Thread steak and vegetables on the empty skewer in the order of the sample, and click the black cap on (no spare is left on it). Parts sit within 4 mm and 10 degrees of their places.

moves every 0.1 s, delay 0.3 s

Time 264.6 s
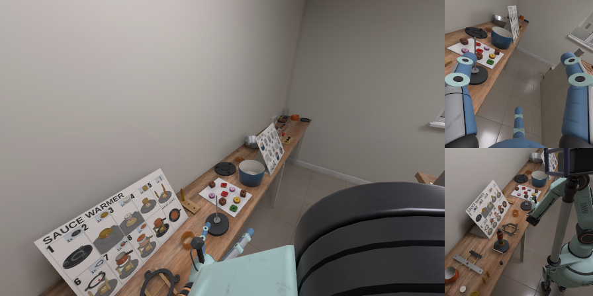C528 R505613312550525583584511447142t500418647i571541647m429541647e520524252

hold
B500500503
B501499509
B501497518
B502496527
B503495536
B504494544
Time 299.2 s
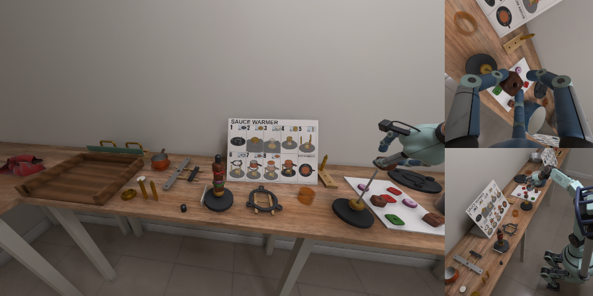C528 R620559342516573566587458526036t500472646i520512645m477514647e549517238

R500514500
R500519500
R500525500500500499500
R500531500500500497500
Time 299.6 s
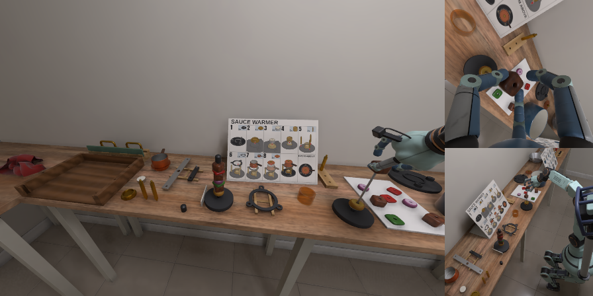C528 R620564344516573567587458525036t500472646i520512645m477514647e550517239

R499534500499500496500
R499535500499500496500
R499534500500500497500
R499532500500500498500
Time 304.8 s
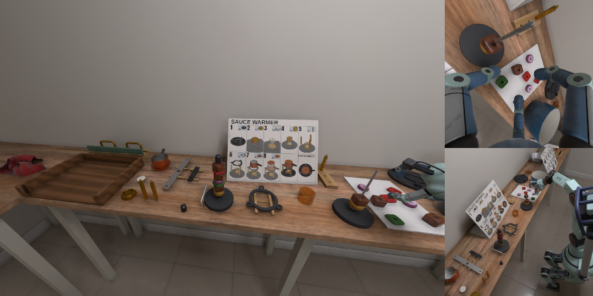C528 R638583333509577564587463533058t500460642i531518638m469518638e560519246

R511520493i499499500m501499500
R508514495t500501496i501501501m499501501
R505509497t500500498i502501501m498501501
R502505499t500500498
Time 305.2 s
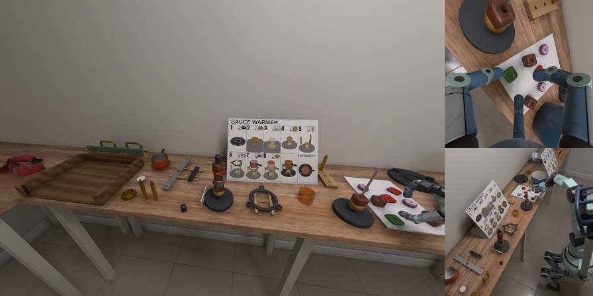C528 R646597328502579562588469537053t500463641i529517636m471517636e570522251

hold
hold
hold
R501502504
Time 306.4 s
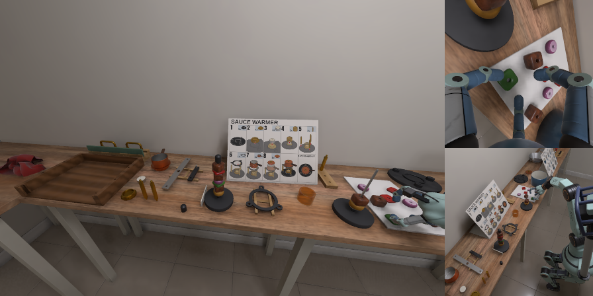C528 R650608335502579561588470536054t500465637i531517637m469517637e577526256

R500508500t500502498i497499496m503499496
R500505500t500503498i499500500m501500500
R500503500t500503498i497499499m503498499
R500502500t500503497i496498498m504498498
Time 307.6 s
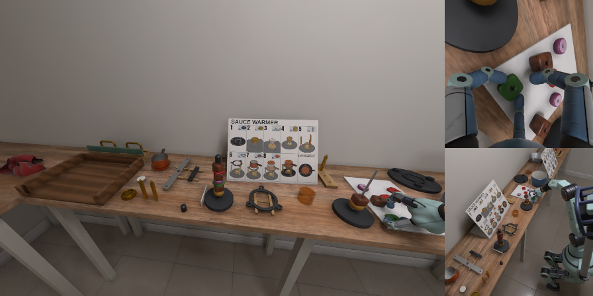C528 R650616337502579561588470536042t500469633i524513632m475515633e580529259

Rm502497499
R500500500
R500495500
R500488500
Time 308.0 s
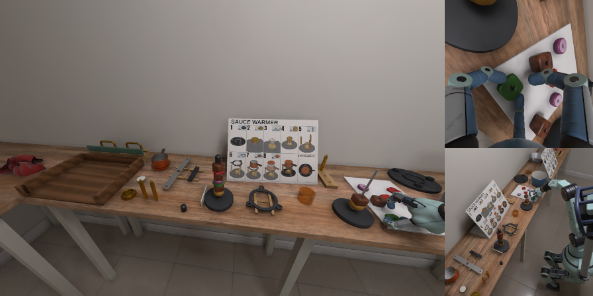C528 R650616337502579561588470536040t500469633i522513631m476515633e581529259

R500480500
R499472500
R498463500
R496456499
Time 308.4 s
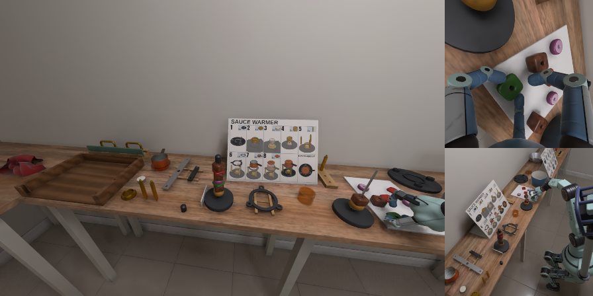C528 R650612337502579561588469536039t500469633i521512631m476514633e580528258

R494452499500502500500
R491449500500503500500
R486449500500503500500
R481452499500503500500
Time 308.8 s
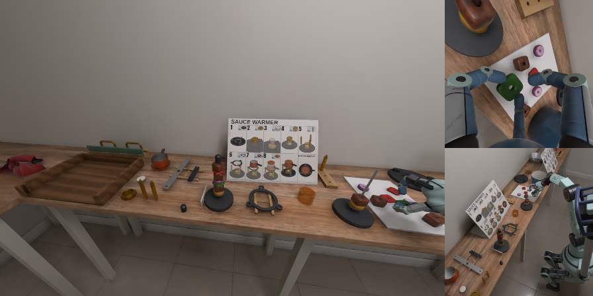C528 R649595337503579562588469536039t500469633i521512631m476514633e575525255

R473457498500503500500
R467463498500503500500
R464473498500502500500
R464483498500502500500
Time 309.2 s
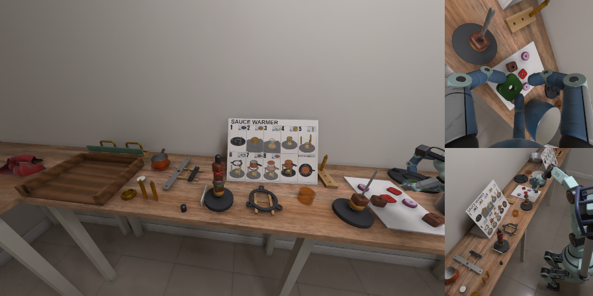C528 R642573337506579561590469531039t500469633i521512631m476514633e567522250

R469491498
R475495498
R482498499
R488500499
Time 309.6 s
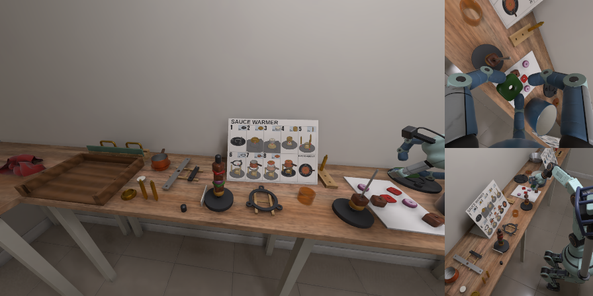C528 R626563336509579561591468528039t500469633i521512631m476514633e555518243

hold
R499500500
hold
hold
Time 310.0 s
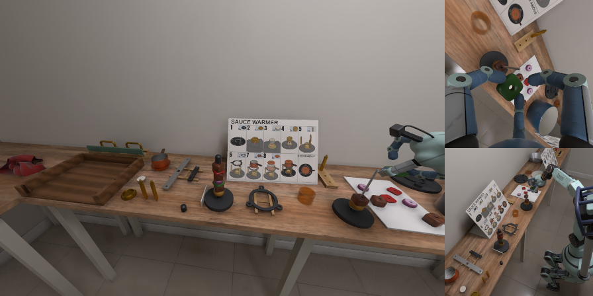C528 R619562335509579561591469528039t500469633i521512631m476514633e549517238

R500501505
R501501511
R503502517499500501500
R503503519498500501500
R503506518
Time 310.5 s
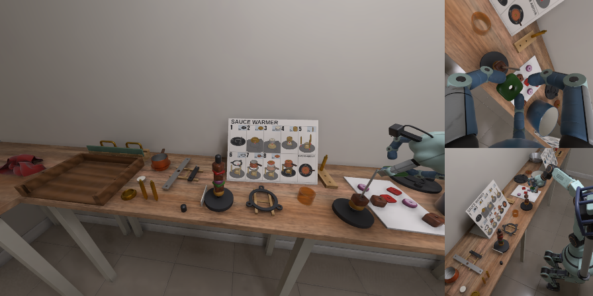C528 R619562336508579561591469528039t500469633i521512631m476514633e550517239

R502507514
R501509508500500500500
R501511503
R500512501
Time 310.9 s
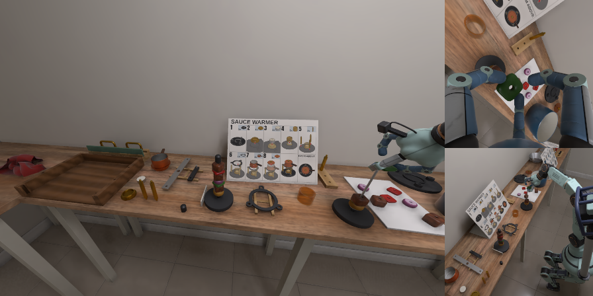C528 R620564344507580559591471528039t500469633i521512631m476514633e555518244

R500514500
R500519500500500498500
R499525500499500495500
R498530500499500492500
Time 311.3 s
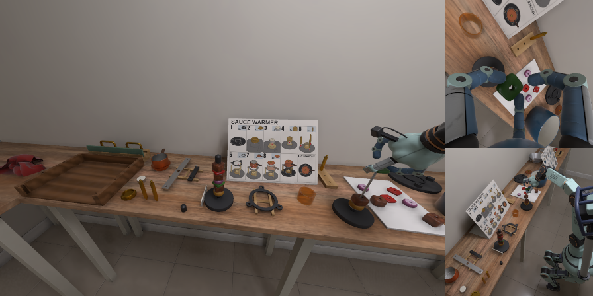C528 R621568346507580559591471528039t500469633i521512631m477514633e556519245

R498533500499500490500
R499532500499500491500
R499528500499500494500
R500522500
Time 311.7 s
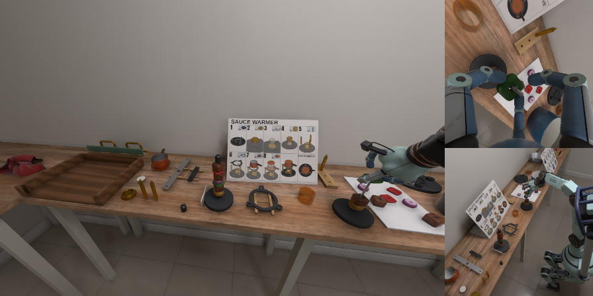C528 R621579346513580559589465529039t500469633i521512631m477514633e555519244

R500517500
R500513500
R500509500
hold
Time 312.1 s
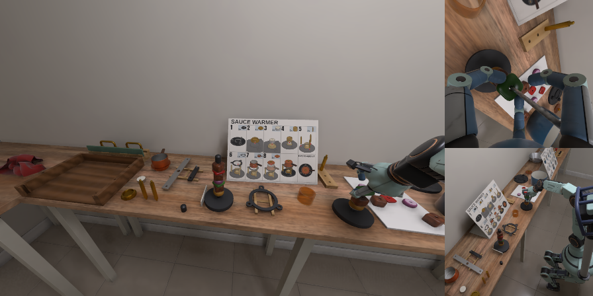C528 R620591346520579558585457529039t500469633i521512631m477514633e555519244

R500501500m501498499
Rt500501500m500499500
R500499500t500499501i501501500m499501500
R500498500t500496504i503502500m497502500
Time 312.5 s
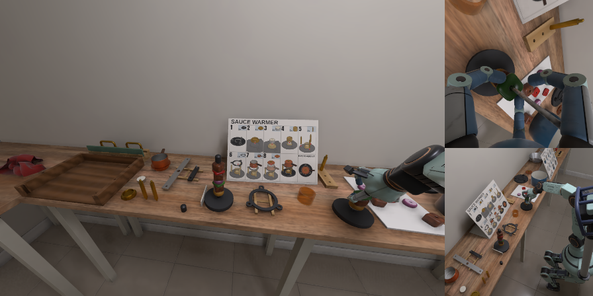C528 R620596346520579557585457529039t500469633i521512631m477514633e555519245

R500497500t500497504i504502500m497502500
Rt500499501i506503503m495502502
Ri505503503
Ri504502503
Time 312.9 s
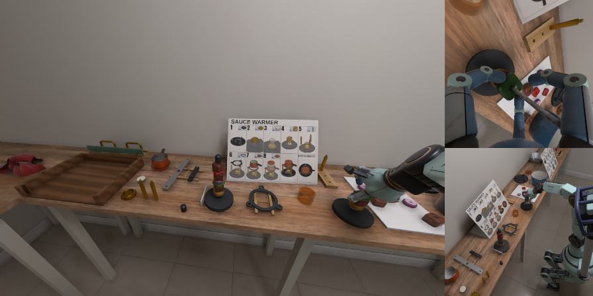C528 R620595346520579557585457529042t500467634i522513631m476515633e555519245

Rt500500499
Ri502501501m499500501
Rt500494504i506504505m494503505
Rt500479512i519511512m482511512
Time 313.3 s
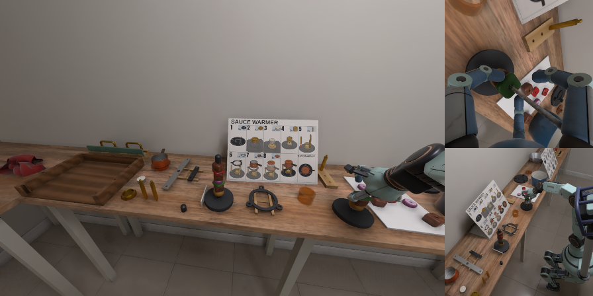C528 R620595346520579557585457529051t500466635i528516634m471517635e555519245

Rt500468512i530517512m471517512
Rt500465507i534519506m467519506
Rt500476501i522513501m478512501
Rt500483498i513508498m487508498
Ri505503499
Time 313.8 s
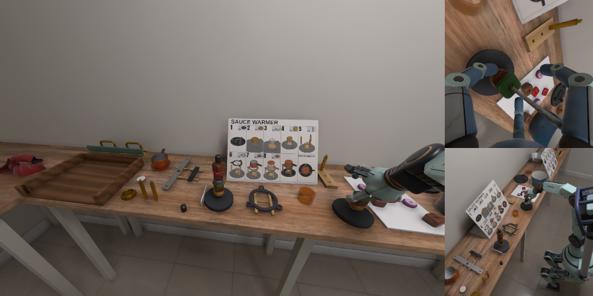C528 R620595346520579557585457529091t500447646i546527646m454527646e555519245

hold
Rt500499500
Rm499500500
R500499500t500506500i495497500m505496500
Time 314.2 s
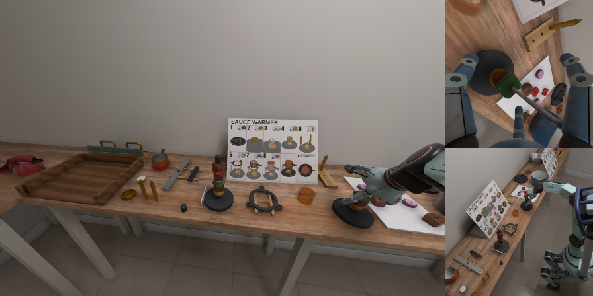C528 R620595346520579557585457529142t500419647i570540647m430540647e555519245

R500494500t500513500i489494500m511493500
R500488499t500512500i490494500
R500480499t500510500i491494500m510495500
R500471500t500506500i490494500m510494500
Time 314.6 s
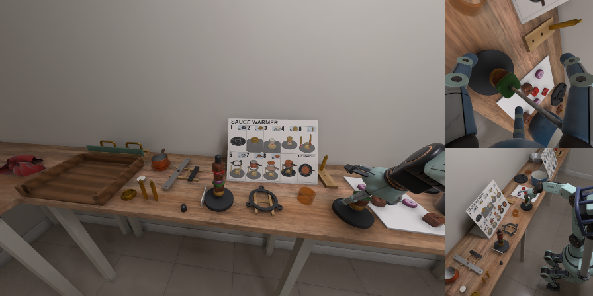C528 R620594346520579557585457529140t500422647i567539647m433539647e555519245

R500462500t500505500i490494500m510494500
R500455500t500505500i490495500m510494500
R500451500t500506500i490495500m510494500
R503450500t500508500i490494500m510494500
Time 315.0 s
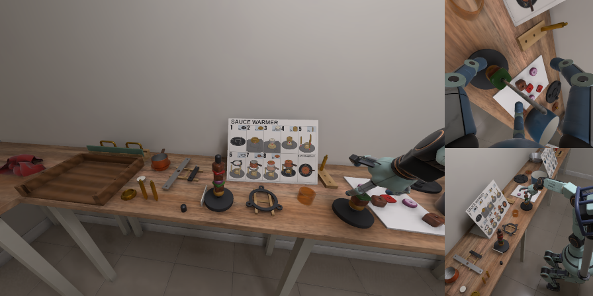C528 R620584346520579558585457529111t500435647i554531647m446531647e554518243

R516459499t500509500i490494500m510494500
R531470499t500509500i490494500m510494500
R544485498501500501500t500509500i490494500m511494500
R550498497501499502500t500508500i495497500m505498500
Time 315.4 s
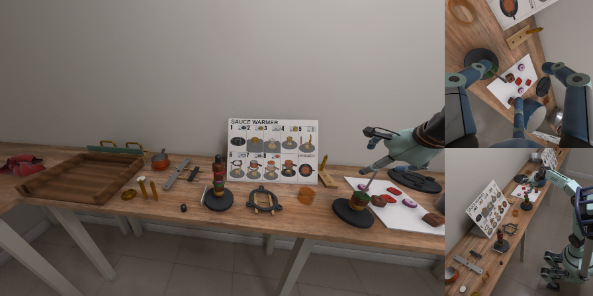C528 R622562346520579558585457529087t500443647i543525647m458524647e553518242

R552507497502499502500t500511500i495497500m505498500
R552513497503499502500t500512500i496498500
R549519496503498502500t500501499i496498499m503498499
R545524496503498503500t500502499i494496498m506496498
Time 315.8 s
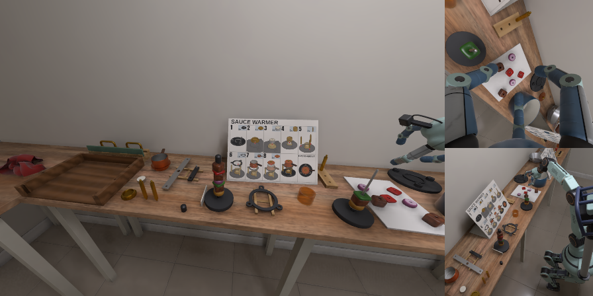C528 R641557344518579558586459530065t500454647i533519647m468519647e563521250

R540532497503499503500t500502500i498499500m502499500
R535538498502499502500t500507499i497498499m503498499
R528543498502499502500t500505500m501499500
R522545499502499502500t500501500i501500500m499500500
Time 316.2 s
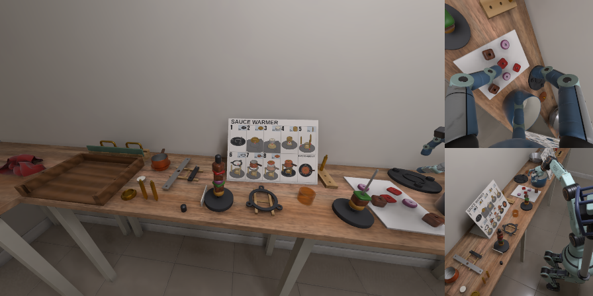C528 R662566343512578562587462531053t500460646i528516646m472516646e579527256

R518541499502499502500t500500501i503502501m497502501
R516537499
R513530499
R510523499
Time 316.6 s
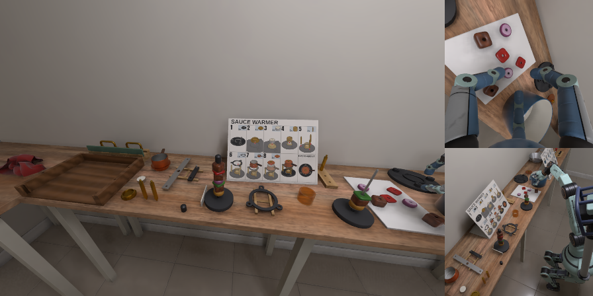C528 R673585342509576564588464531048t500465646i527515646m473515646e590533259

R507517499
R505511499
R502505500
hold
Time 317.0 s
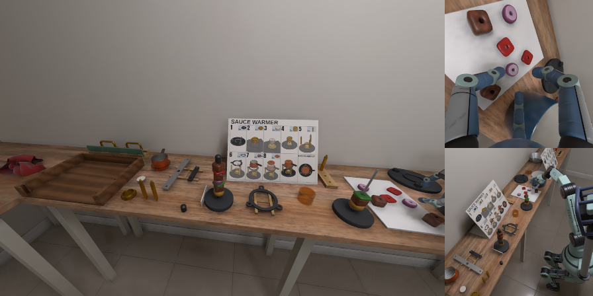C528 R679597342508576565588464531052t500465647i529517646m471517646e597538261

hold
R500500500
R500501501
R501503504
R502505509
R503509515
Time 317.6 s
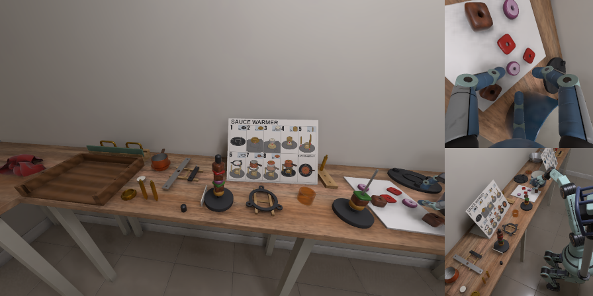C528 R679599342508576565588464531052t500465647i529517646m471517646e598539261

R503513519
R503516519
R503516516
R502515510
